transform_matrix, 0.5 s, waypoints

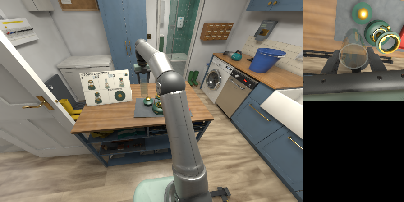R 654 130 300, 0 0 -100, 19 -98 0, 55. Camera 16 141 676, 74 -8 -67, -10 -99 0
matrix: 0.981 0.192 0.001 0.654 0.192 -0.981 -0.003 0.130 0.001 0.003 -1.000 0.300; gripper: 0.055

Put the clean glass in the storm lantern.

matrix: 0.999 0.046 0.001 0.643 0.046 -0.999 -0.002 0.031 0.001 0.002 -1.000 0.330; gripper: 0.045
